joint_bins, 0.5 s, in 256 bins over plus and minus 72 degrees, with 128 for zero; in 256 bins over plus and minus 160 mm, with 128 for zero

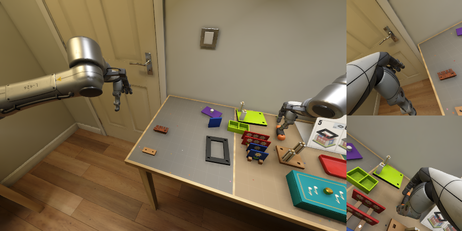R joints 75 92 -81 105 -115 51 -122, 608 -434 137, 5 -2 -100, 97 -25 5, 17, tips 15 27 134, 16 74 135, 7 46 80, -11 44 71. L joints 62 69 -47 131 60 -88 72, 604 240 239, 0 0 -100, -100 0 0, 104, tips 9 10 133, 25 -112 135, 7 -113 135, -11 -113 131. Torso joints 659. Camera 139 5 566, 75 5 -66, 7 -100 0

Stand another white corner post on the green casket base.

118 148 126 146 126 119 131 41 128 128 128 128 128 128 128 128 128 128 128 128 128 128 128 127 128 128 128 255 128 128 128 128 128 128 128 128 128 128 128 128 128
